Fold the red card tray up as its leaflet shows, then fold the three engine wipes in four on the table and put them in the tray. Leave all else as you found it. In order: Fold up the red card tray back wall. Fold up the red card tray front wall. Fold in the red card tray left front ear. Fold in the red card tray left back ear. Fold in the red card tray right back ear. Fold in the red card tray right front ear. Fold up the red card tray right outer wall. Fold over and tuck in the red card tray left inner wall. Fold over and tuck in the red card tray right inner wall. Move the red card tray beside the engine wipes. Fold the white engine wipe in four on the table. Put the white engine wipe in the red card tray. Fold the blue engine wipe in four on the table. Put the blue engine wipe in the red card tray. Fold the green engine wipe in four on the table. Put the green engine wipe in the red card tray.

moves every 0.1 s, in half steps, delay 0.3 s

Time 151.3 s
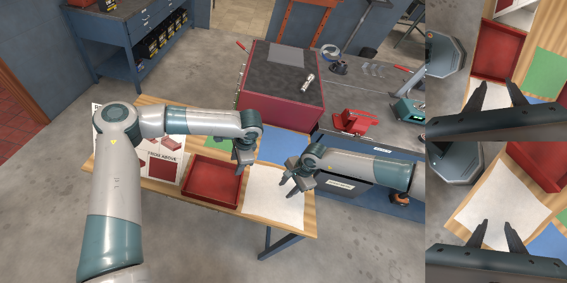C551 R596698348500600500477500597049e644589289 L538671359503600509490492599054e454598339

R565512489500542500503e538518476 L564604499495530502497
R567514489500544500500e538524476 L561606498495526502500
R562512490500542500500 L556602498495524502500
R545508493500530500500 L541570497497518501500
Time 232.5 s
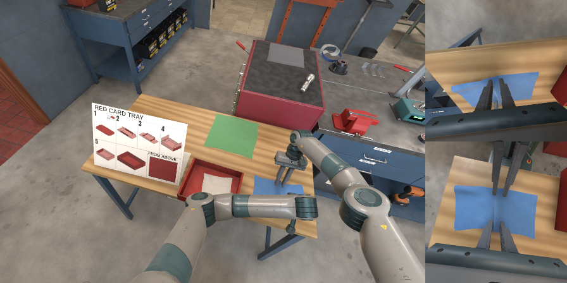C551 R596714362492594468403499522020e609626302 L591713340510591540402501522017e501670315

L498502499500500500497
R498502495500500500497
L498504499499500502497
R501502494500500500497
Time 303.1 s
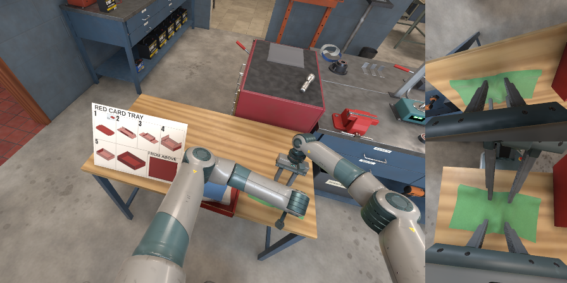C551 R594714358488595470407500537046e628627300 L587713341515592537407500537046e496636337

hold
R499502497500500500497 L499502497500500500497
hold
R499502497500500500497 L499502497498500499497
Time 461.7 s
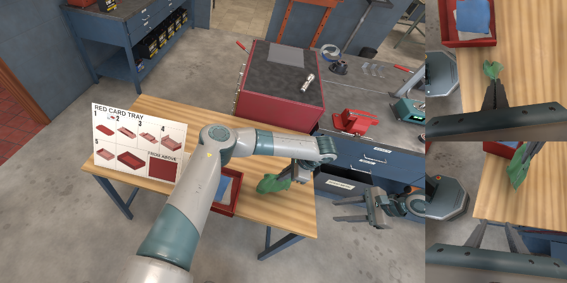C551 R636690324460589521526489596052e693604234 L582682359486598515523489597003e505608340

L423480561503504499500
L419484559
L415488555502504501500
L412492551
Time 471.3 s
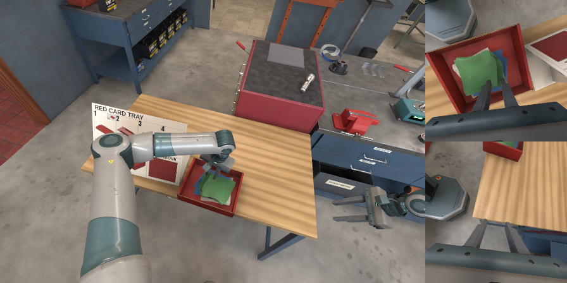C551 R636690324460589521526489596052e693604234 L512701365491599508412489545026e437623335

L494520499
L496518498
L498518499
L500518500
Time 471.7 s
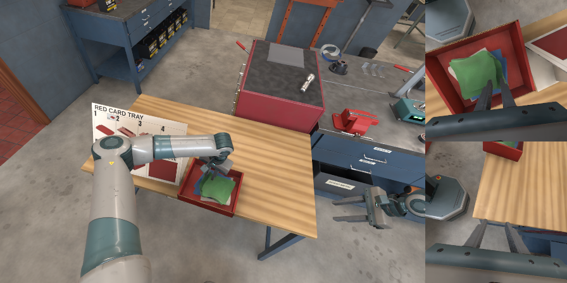C551 R636690324460589521526489596052e693604234 L511705366491599508413489549021e436625335

L498518499
L499516497
L499510497
hold
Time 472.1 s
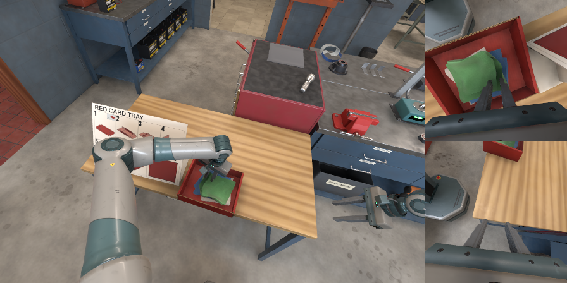C551 R636690324460589521526489596052e693604234 L511708366491599508414489549021e437627334

hold
hold
hold
L499498497500500500495
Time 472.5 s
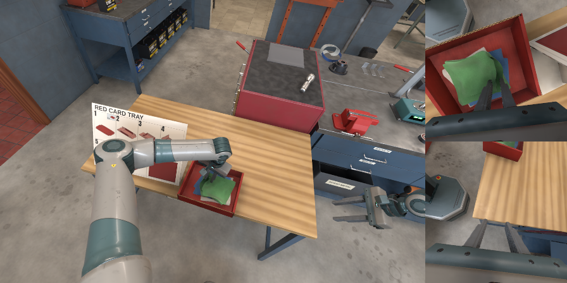C551 R636690324460589521526489596052e693604234 L511710366491599508414489549021e437627334

hold
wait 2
L500500500500500500496
hold
L501500498500500500497
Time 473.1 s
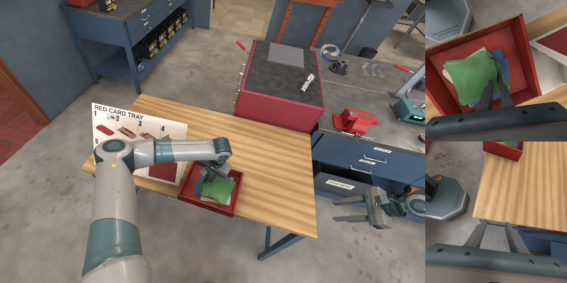C551 R636690324460589521526489596052e693604234 L511710366491599508414489549016e437627334

hold
L499500497500500500497
L499500497
hold
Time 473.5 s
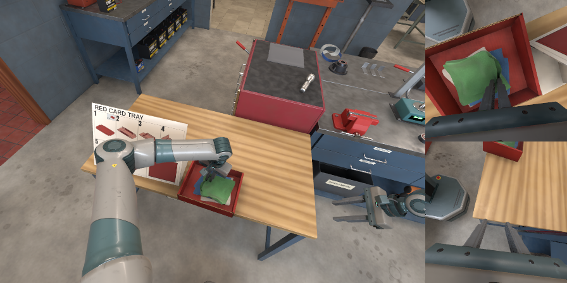C551 R636690324460589521526489596052e693604234 L511710366491599508414489549008e437627334

hold
L501500498
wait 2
L498498499
hold
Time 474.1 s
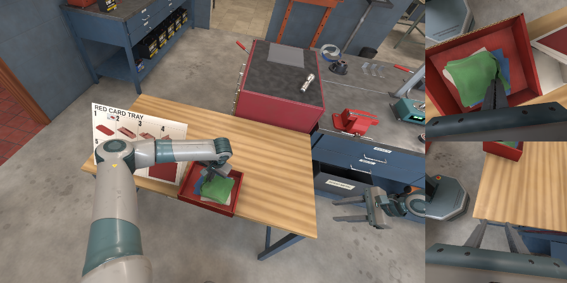C551 R636690324460589521526489596052e693604234 L511711366491599508414489549002e438628334

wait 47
L498488499501498498500
L496480498501496498500
L493476501501494498500
L490480502500492500500
L489484504500490500500
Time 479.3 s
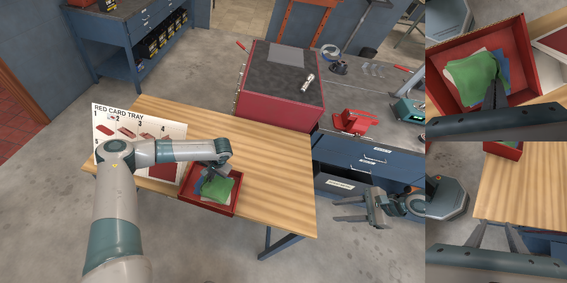C551 R636690324460589521526489596052e693604234 L511710366491599508413489548002e437627334

L487488505500488500500
L487490505501488498500
L487490505503490499500
L487492505503490499500
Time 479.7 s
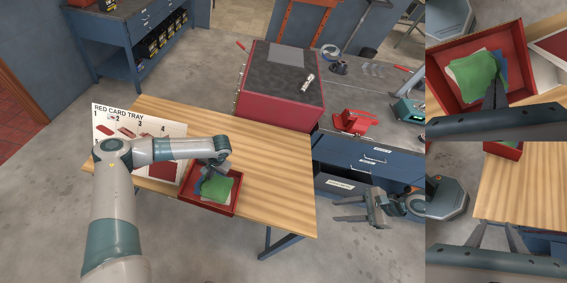C551 R636690324460589521526489596052e693604234 L510707366491599507411489544002e436626334

L487496505502490501500
L487498505500490500500
L487500505500490500500
hold
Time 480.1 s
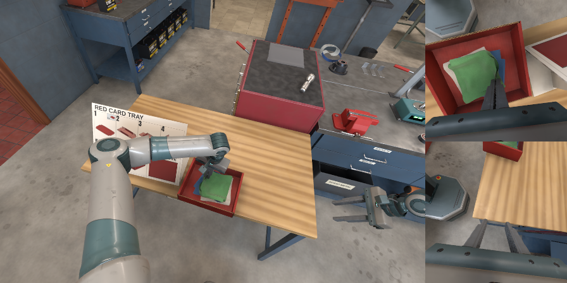C551 R636690324460589521526489596052e693604234 L508705368491599508408489538002e434625333

hold
hold
hold
L499500497500502500500
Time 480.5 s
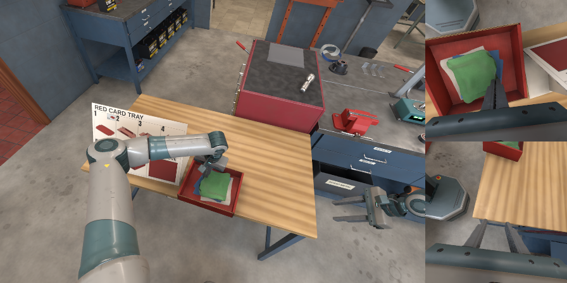C551 R636690324460589521526489596052e693604234 L506705369491599507406489533002e433626333

L500504496500506500500e503494504
L501506494500508500500e505500503
L503508495500508500500e505500503
L503508495500508500500
L503508495500508500500
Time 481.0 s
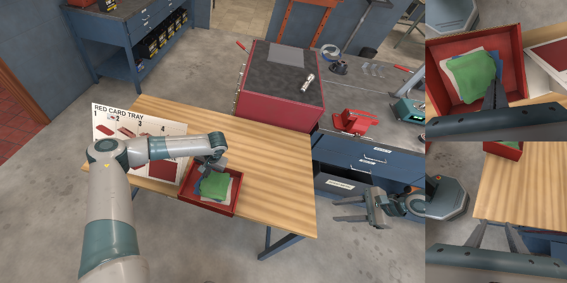C551 R636690324460589521526489596052e693604234 L506706368491599508407489536002e433625333

L503508495500508500500
L502506496500508500513
L500504496
L497500496500504500500
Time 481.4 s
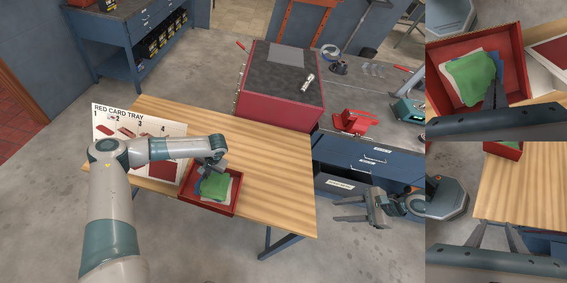C551 R636690324460589521526489596052e693604234 L507708368491599508409489540002e434626333

hold
hold
hold
L500488500500498500504
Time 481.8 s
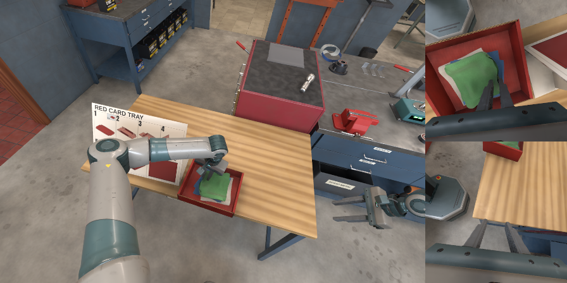C551 R636690324460589521526489596052e693604234 L507708367491599508410489543015e434626333

L500478500500498500507
L502470501498496499500
L502468501499494497504
L504468502501492498500
L504470502501492498503
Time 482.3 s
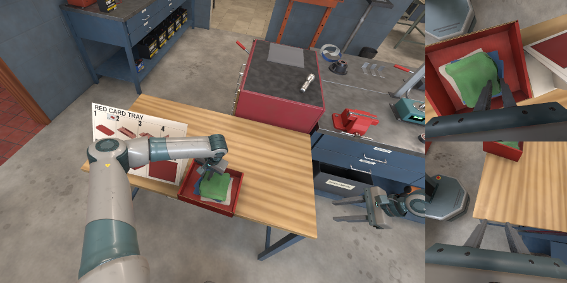C551 R636690324460589521526489596052e693604234 L507706367491599508410489542022e434625333

L508472502501492498500
L508476502499492497500
L506482501499494497500
hold
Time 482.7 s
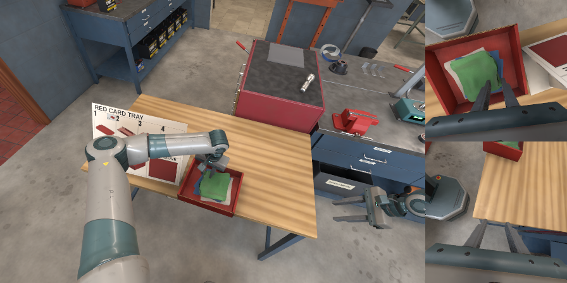C551 R636690324460589521526489596052e693604234 L508701368492599508408490538029e434623334

hold
L498498499
hold
hold
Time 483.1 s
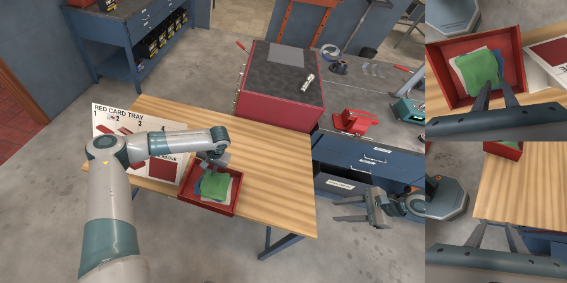C551 R636690324460589521526489596052e693604234 L509699368493600507407491535029e434622334

L511502505501496498509
L523504513501494494518
L531510519499492493500
L533512520498492490506
L533514520498492490500
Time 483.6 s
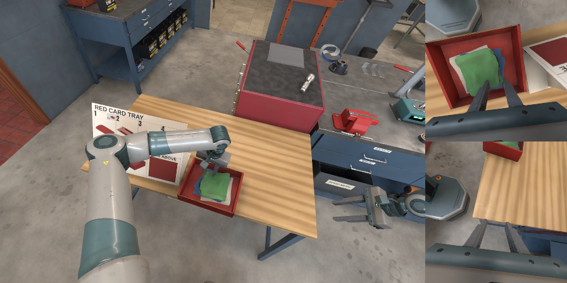C551 R636690324460589521526489596052e693604234 L511699369494600507406492534047e435623335

L531514519500494491500
L526518519499494493500
L522520519
L515516520500496496500
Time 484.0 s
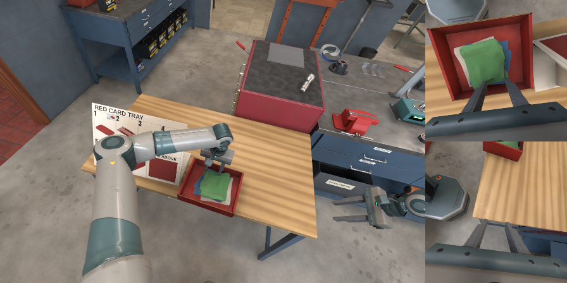C551 R636690324460589521526489596052e693604234 L516702373499600505404498529053e439625336

L509508518501498498503
L504502520
L503498517
L504498520
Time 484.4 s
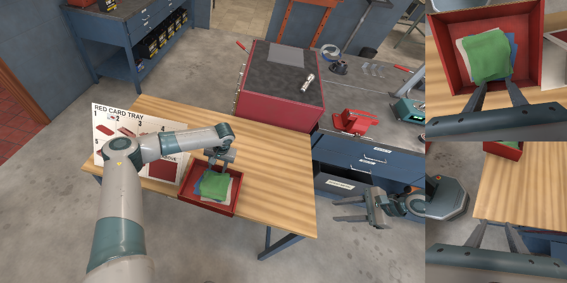C551 R636690324460589521526489596052e693604234 L520705377501600505404500527056e442627336

L505498518
L504498520
L504498520e517494506
L504498520
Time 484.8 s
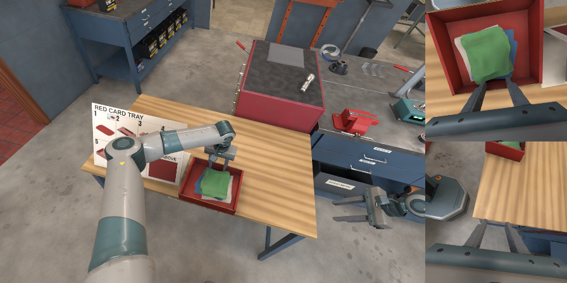C551 R636690324460589521526489596052e693604234 L521705380501600505404500527056e445627337

L503498517
L503498517
L503498517
L504498520
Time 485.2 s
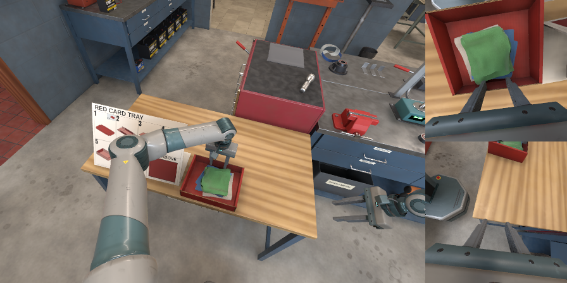C551 R636690324460589521526489596052e693604234 L522705383501600505404500527056e447626338

L502498519
hold
L500498504
L500498500
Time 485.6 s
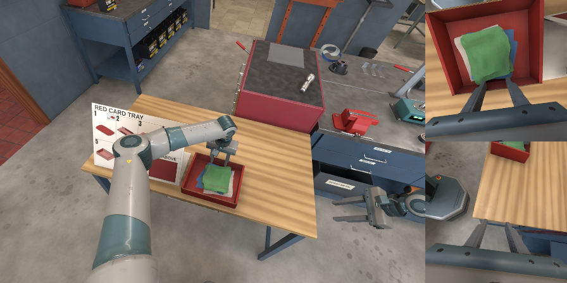C551 R636690324460589521526489596052e693604234 L522705387501600505404500527056e450626339

hold
hold
R498492499500500500512 L501470489500500500510
R498486499500500500525 L502442477500502500525
R499480497 L506420469502502501500
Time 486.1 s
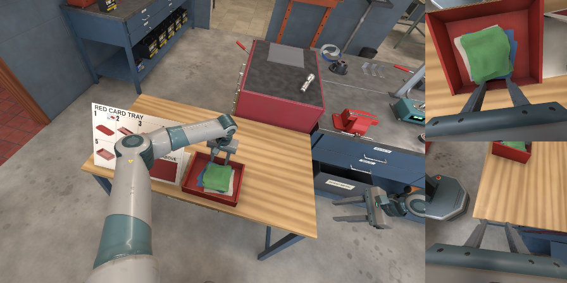C551 R636690324460589521526489596052e693604234 L523705388501600505404500527056e450626339

R499478497500500500513 L506416468501502503514
R499478497 L508416464501502503500e498454508
R498478499500500500512 L510420460500504504511e499454506
R498478499 L510422456
